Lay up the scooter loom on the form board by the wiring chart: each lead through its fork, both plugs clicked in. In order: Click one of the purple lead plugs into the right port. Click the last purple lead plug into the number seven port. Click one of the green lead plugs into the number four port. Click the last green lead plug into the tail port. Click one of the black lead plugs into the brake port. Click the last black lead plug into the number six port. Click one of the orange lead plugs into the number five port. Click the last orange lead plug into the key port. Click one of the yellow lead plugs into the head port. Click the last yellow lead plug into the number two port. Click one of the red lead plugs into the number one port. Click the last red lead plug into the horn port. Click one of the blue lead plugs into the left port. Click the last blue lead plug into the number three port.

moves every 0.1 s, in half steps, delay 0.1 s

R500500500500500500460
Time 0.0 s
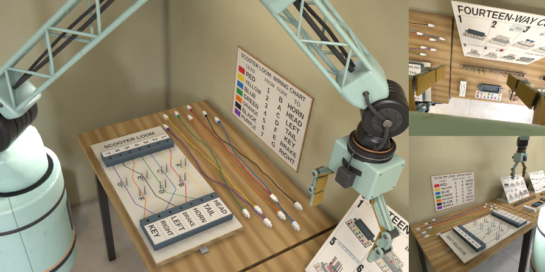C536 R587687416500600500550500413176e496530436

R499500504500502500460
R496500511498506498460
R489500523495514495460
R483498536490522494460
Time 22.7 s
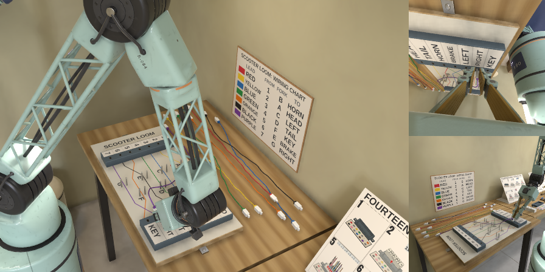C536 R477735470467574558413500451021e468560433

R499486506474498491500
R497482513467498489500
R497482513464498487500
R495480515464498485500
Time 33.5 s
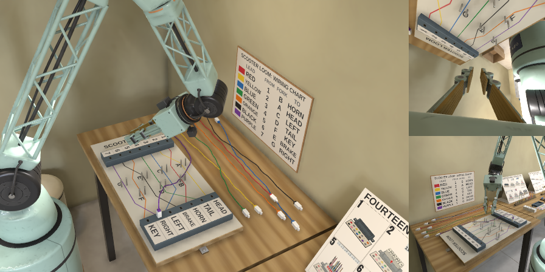C536 R449706529429564530461500408024e451551486

hold
hold
R503502512507496496500
R508504527516488490500
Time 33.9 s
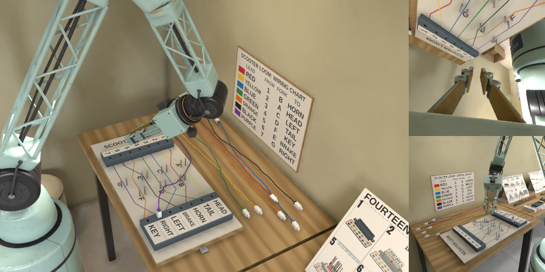C536 R450706529429563531461501408024e451551485

R514506552529478481500
R520508573541468474500
R524510591552460466500
R528512598557458463500
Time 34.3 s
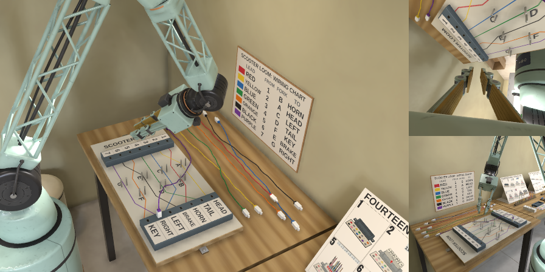C536 R453708541432566532481527406024e451552490

R527512603561456460500
R529512604560456458500
R527510605558456457500
R529510604558454455500
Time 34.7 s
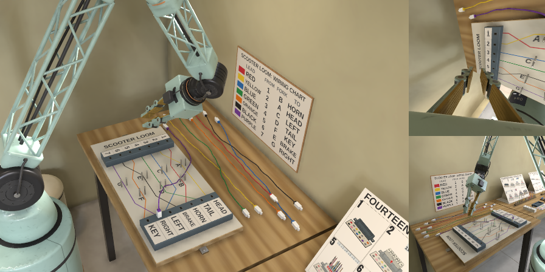C536 R458710562438569537525562426024e451554499

R530512606555454453500
R529512604555454453500
R526514601553454452500
R527518594551454452496
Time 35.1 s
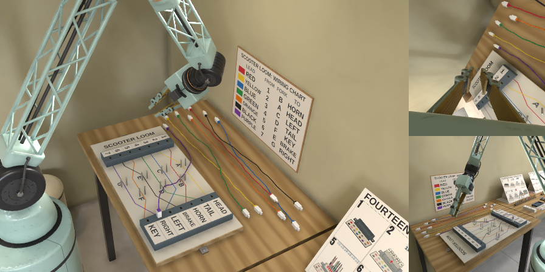C536 R464713584446572543567568469024e450556509

R522526583547454451500
R521534567543456452500
R516540554541460454500
R513548542538462457500
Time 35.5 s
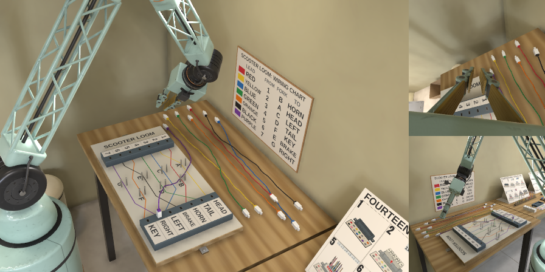C536 R468719601454575548588544516020e451560518

R509552533534464458500
R507554521528466461500
R505550511523470464500
R503540505517480474500
